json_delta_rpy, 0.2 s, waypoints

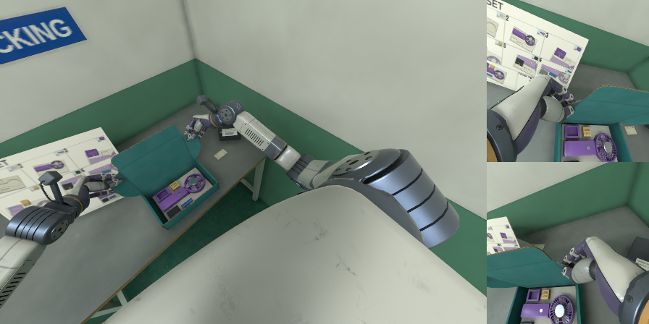R 612 -138 1005, 2 79 -62, 97 -15 -17, 0, tips 15 40 124, 21 52 125, 3 53 125, -13 53 122, -28 51 109. L 580 142 1004, 18 -76 -62, -92 -36 18, 0, tips 16 -38 124, 24 -50 125, 4 -52 125, -13 -51 122, -27 -51 109. Base. Camera 107 -42 1518, 45 -33 -83, -60 -80 0

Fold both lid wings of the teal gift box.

{"right": {"position": {"x": -3.7, "y": 1.8, "z": -0.9}, "rotation": {"roll": 0.3, "pitch": 0.4, "yaw": -10.5}, "thumb": {"thumb_x": 4.1, "thumb_y": 29.9, "thumb_z": -15.2}, "index": {"index_x": -0.7, "index_y": -14.4, "index_z": -6.9}, "middle": {"middle_x": 1.3, "middle_y": -7.2, "middle_z": -3.5}, "ring": {"ring_x": 0.8, "ring_y": -6.3, "ring_z": -2.8}, "little": {"little_x": 0.3, "little_y": -0.8, "little_z": 0.3}}, "left": {"position": {"x": -2.9, "y": -2.9, "z": 0.1}, "rotation": {"roll": -0.4, "pitch": 0.3, "yaw": 11.0}, "thumb": {"thumb_x": 3.5, "thumb_y": -28.3, "thumb_z": -13.7}, "index": {"index_x": -4.1, "index_y": 14.7, "index_z": -7.2}, "middle": {"middle_x": 0.7, "middle_y": 5.4, "middle_z": -3.3}, "ring": {"ring_x": 0.6, "ring_y": 6.2, "ring_z": -2.5}, "little": {"little_x": 1.9, "little_y": 2.2, "little_z": -0.7}}, "base": {"forward": 0.0, "left": 0.1, "turn_left": 0.0}}
